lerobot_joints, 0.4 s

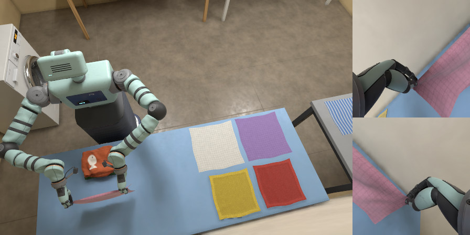R joints 75 52 -59 102 61 -87 94, 621 -145 1003, 26 0 -97, 97 0 26, 0, tips 13 38 102, 16 48 104, 4 45 103. L joints 106 54 -100 101 64 -67 110, 619 123 1003, 25 0 -97, -97 0 -25, 0, tips 13 -38 102, 18 -46 104, 3 -42 103. Torso joints 238. Base. Camera 804 349 2147, -42 10 -90, 22 98 0
{"right_j1.pos": 75.5, "right_j2.pos": 52.2, "right_j3.pos": -58.9, "right_j4.pos": 101.7, "right_j5.pos": 61.4, "right_j6.pos": -86.9, "right_j7.pos": 93.8, "right_grip.pos": 0, "right_thumb_x.pos": 12.6, "right_thumb_y.pos": 37.8, "right_thumb_z.pos": 102.2, "right_index_x.pos": 15.8, "right_index_y.pos": 47.8, "right_index_z.pos": 104.1, "right_middle_x.pos": 3.6, "right_middle_y.pos": 44.5, "right_middle_z.pos": 103.3, "left_j1.pos": 105.5, "left_j2.pos": 54.2, "left_j3.pos": -99.6, "left_j4.pos": 101.2, "left_j5.pos": 63.9, "left_j6.pos": -67.0, "left_j7.pos": 110.4, "left_grip.pos": 0, "left_thumb_x.pos": 13.0, "left_thumb_y.pos": -38.3, "left_thumb_z.pos": 102.0, "left_index_x.pos": 18.1, "left_index_y.pos": -45.9, "left_index_z.pos": 104.5, "left_middle_x.pos": 2.8, "left_middle_y.pos": -41.6, "left_middle_z.pos": 102.7, "t1.pos": 238.0, "forward.pos": 0.0, "left.pos": 0.0, "turn_left.pos": 0.0}

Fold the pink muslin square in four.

{"right_j1.pos": 75.5, "right_j2.pos": 52.3, "right_j3.pos": -58.9, "right_j4.pos": 101.8, "right_j5.pos": 61.3, "right_j6.pos": -86.9, "right_j7.pos": 93.8, "right_grip.pos": 0, "right_thumb_x.pos": 16.5, "right_thumb_y.pos": 62.2, "right_thumb_z.pos": 88.0, "right_index_x.pos": 16.9, "right_index_y.pos": 29.8, "right_index_z.pos": 95.7, "right_middle_x.pos": 4.0, "right_middle_y.pos": 38.1, "right_middle_z.pos": 100.0, "left_j1.pos": 105.5, "left_j2.pos": 54.2, "left_j3.pos": -99.6, "left_j4.pos": 101.2, "left_j5.pos": 63.9, "left_j6.pos": -67.0, "left_j7.pos": 110.4, "left_grip.pos": 0, "left_thumb_x.pos": 16.8, "left_thumb_y.pos": -62.9, "left_thumb_z.pos": 87.3, "left_index_x.pos": 15.8, "left_index_y.pos": -26.7, "left_index_z.pos": 94.5, "left_middle_x.pos": 3.8, "left_middle_y.pos": -35.8, "left_middle_z.pos": 99.6, "t1.pos": 238.0, "forward.pos": -7.0, "left.pos": 121.3, "turn_left.pos": -0.1}
